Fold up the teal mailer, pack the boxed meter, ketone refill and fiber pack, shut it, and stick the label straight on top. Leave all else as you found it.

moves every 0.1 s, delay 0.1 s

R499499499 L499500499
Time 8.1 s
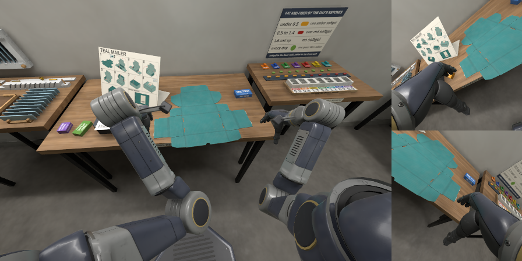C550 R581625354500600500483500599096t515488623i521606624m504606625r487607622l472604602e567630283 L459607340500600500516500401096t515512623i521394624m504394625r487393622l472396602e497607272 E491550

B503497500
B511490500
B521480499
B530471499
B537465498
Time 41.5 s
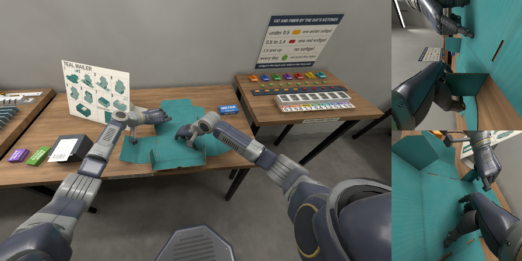C550 R489656358500600500414500552076t514485621i516607623m506543575r490540566l479539560e575615302 L457649393514568572402519502028t516483606i516423607m506457575r490460566l478461559e419612285 E491550

Ri503484504 L502499489
L502493489498500500500
Rt501502502 L503487488497500500500
Rt501503502i501486503 L504483485496500499500
Rt501504502 L505483482495500499500t503500500
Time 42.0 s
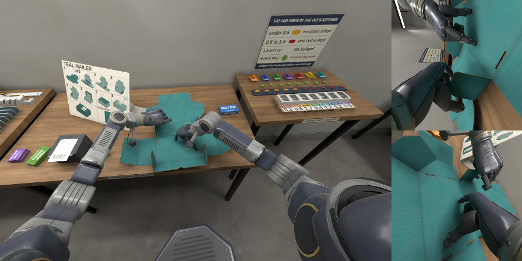C550 R489655357500600500414500551075t514484621i517605624m506543575r490540566l479539560e575615302 L457645388514570570402518501029t514483607i516423607m506457575r490460566l478461559e415614280 E491550

L505484478495500499500
Rt501505502i500486503 L505486476495500499500t504500500
L506490474494500499500
Rt502505502 L506493474494499499500t505500499e492504486
Ri500486504 L506498474495499499500e494505485
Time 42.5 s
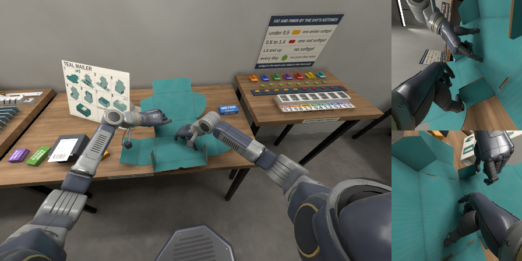C550 R489655357500600500414500551073t514486622i516605624m506543575r490540566l479539560e575615302 L460638376516576564402520500029t514483607i516423607m506457575r490460566l478461559e411615274 E491550

Rt502505502 L506501475495500499500t505500499
Rt502505501 L505505477495500499500
Rt502505501i500486503 L504506480495500499500t505501500
L503507484
Rt502505501 L503507489497500499500t504502500
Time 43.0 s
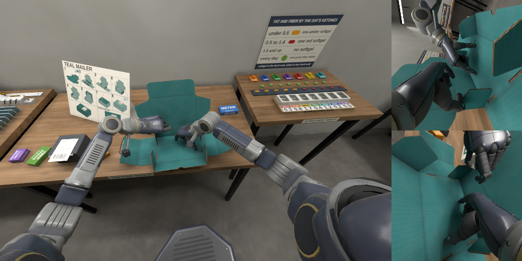C550 R489656358500600500414500550072t515488623i515605624m506543575r490540566l479539560e575615303 L462638365516580558402521498028t517482606i516423607m506457575r490460566l478461559e409619267 E491550

Rt502504501 L501509495
R503511498 L501511499
R503502498 L500510500t502502500
R502490499t502502501 Lt501503500
R501475499t501499500 L499509502
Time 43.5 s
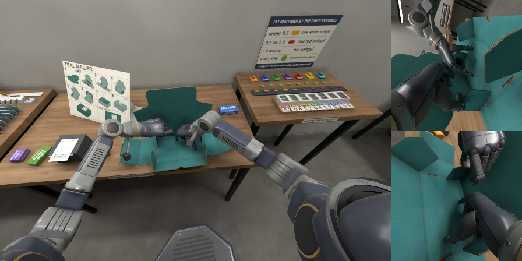C550 R489655358502600499414502550068t516491623i515604624m506543575r490540566l479539560e575615304 L463640363516581557402521498027t517482606i516423607m506457575r490460566l478461559e409620265 E491550

R501462499t499497499i500501500e504483515 Lt502504501
R506456496500497501500t499497499i500511498e510484511
R513456494502493504500i500512497e516489502 Lt502505501
R518461490503490507500t499498500i500508498e521496492 Lt502506501
R522466488503488509500
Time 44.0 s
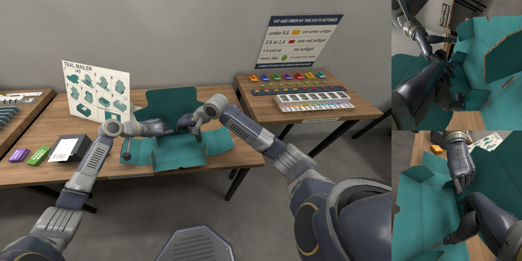C550 R493633355500600500410499544069t516488623i516602625m506543575r490540566l479539560e579608308 L463640362516581556402521497027t517481606i516423607m506457575r490460566l478461559e409620265 E491550

R524470487503487510500i500503499 Lt502506501
R523473487503487511500 Lt502506501
R522483488503489511500
R521492489503490511500
R519499490502492511500
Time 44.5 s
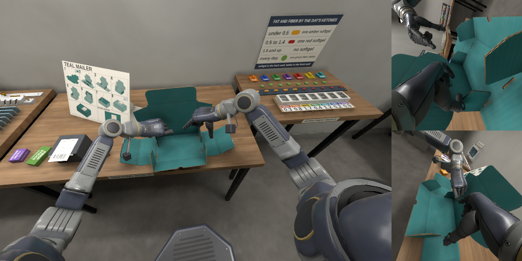C550 R504620349481598505405480525072t515487623i516605624m506543575r490540566l479539560e589611298 L463640362516581556402521497028t516483607i516423607m506457575r490460566l478461559e409620265 E491550

R516503491501494510500 Lt502505500
R512504492501495508500
R509503494501496506500
hold
R501501500
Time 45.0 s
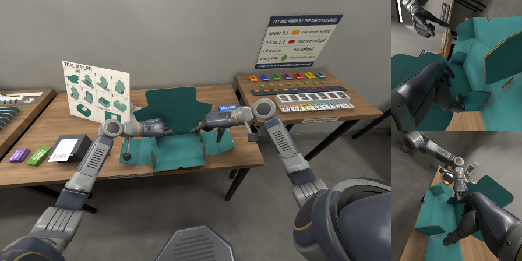C550 R512621344463593505408463512072t515487623i516605624m506543575r490540566l479539560e590620285 L463640362515581556402521497029t516484607i516423607m506457575r490460566l478461559e409620265 E491550

hold
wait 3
R498501501
R498501502 Lt503504499
hold
hold
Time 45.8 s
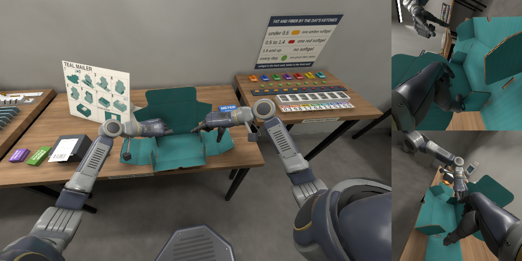C550 R512621344463593505408463512072t515487623i516605624m506543575r490540566l479539560e590620285 L463640362515581556402520497029t516484607i516423607m506457575r490460566l478461559e409620265 E491550

Lt503503500
hold
Rt505503501i500503499
Rt532522502i502513495m499500514r500499504l500500501
Rt556552490i507527484m498529545r499509534l500500514
Rt553579470i509532477m497582544r494550554l493522540
Rt518589454i508523482m499602514r493595533l481564536
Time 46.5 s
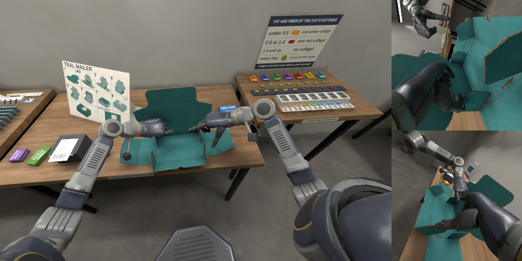C550 R512621344463593505408463512058t548508624i518617619m505545594r490538576l479538564e590620285 L463640362515581556402520497029t516484607i516423607m506457575r490460566l478461559e409620265 E491550

Rt486569460i505514487m500577486r494595497l479576513
Rl487557489
Rt486512494m501510491l498524487
Rt493504499i501501499m500506493r500505494l502509493 Lt504503500
R499502499502499501500i500501499m500505495l501506494
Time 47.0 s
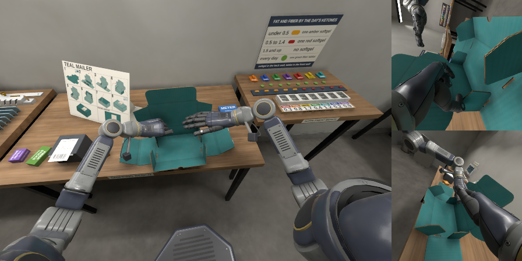C550 R512621344463593505408463512027t559602575i526640601m504649606r483643599l460618590e590620285 L463640362515581556402520497029t516483607i516423607m506457575r490460566l478461559e409620265 E491550

R500505497506499503500
R501508494509499505500t499501499i500501498e494515476
R502511492512499507500t501500499i500501498e489519468
R502513491515498508500
R501514490516498508500t499500500i501504495
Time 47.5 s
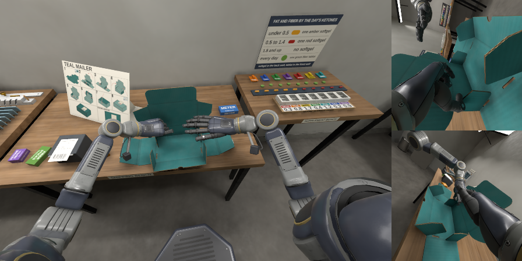C550 R513625342455587518412453504028t556604574i526639602m504654602r483645597l460623585e587626275 L463640362515581556402520497028t516483606i516423607m506457575r490460566l478461559e409620265 E491550

R501515490516498508500
R501516490517498508500
R502516491517498508500
R502515491516498508500
R501515492516498507500
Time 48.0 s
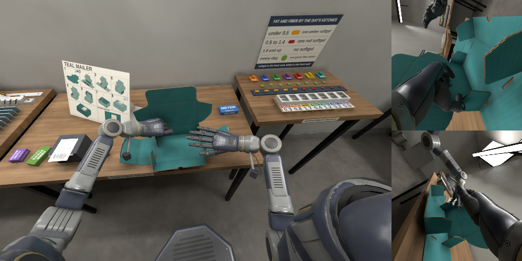C550 R513631338442571540420442486028t555604574i527640601m504654602r483645597l460623585e566636254 L463640362515581556402521497028t516483606i516423607m506457575r490460566l478461559e409620265 E491550

R501516494515498507500
R500518500512498506500
R498521512508498504500
R498520519505499502500
R499517519
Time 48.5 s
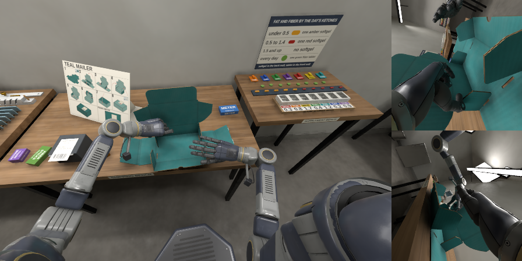C550 R513641339432550554429438467028t555604574i527640601m504654602r483645597l460623585e551637250 L463640363516581557402521497028t516483606i516423607m506457575r490460566l478461559e409620265 E491550

R498513517
R497511514499500500500
R497509513495500499500
R497508512490500498500
R498506511487501498500
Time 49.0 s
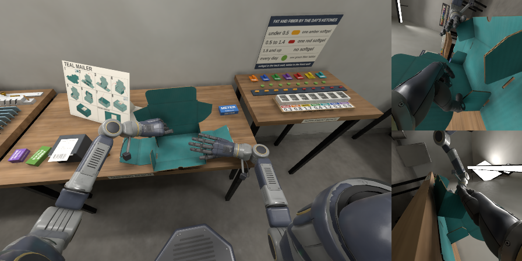C550 R511647347432553551429437470028t555604574i527640601m504654602r483645597l460623585e568636256 L463640362515581557402521497029t516483606i516423607m506457575r490460566l478461559e409620265 E491550

R498504511487501498500t499500500
R498504512487501498500t499500501
R498506512487500498500t499500502
R497507512487500497500
R497507512487501497500t502498502
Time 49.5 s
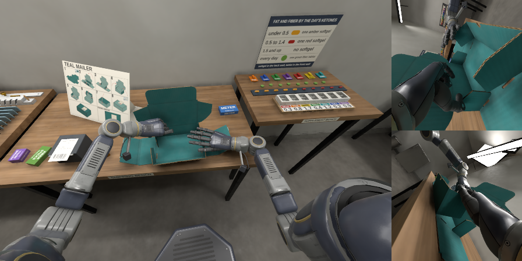C550 R511649352434566536426434487027t554605573i527641601m504654602r483645597l460623585e577632266 L463640363515581557402521497029t516483607i516423607m506457575r490460566l478461559e409620265 E491550

R498508511487501498500t501498502
R498509510487500498500t502498502
R498510509489500498500t502498502
R498510509491500498500t502498503
R499509506494500498500t502498503
